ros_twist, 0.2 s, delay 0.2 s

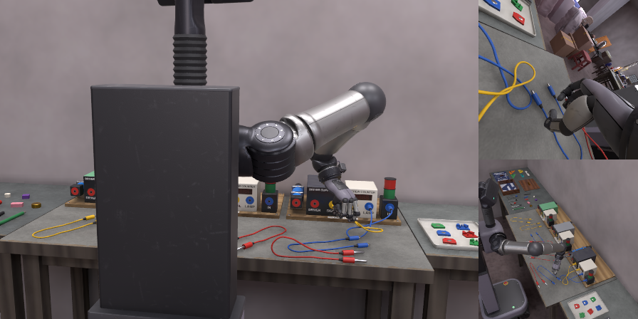R 416 -338 55, 0 0 -100, -77 -64 0, 12, tips 14 22 91, 14 57 91, 6 36 63, -8 34 56. Base. Camera -897 -241 469, 97 14 -19, 15 -99 1

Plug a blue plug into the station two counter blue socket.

twist: {linear: {x: -0.004, y: -0.003, z: -0.025}, angular: {x: -0.02, y: 0.02, z: -0.12}}
gripper: {position: 0.012}
thumb: {thumb_x: 0.000, thumb_y: 0.000, thumb_z: 0.000}
index: {index_x: 0.000, index_y: 0.000, index_z: 0.000}
middle: {middle_x: 0.000, middle_y: 0.000, middle_z: 0.000}
ring: {ring_x: 0.000, ring_y: 0.000, ring_z: 0.000}
cmd_vel: {linear: {x: 0.000, y: 0.000}, angular: {z: 0.00}}
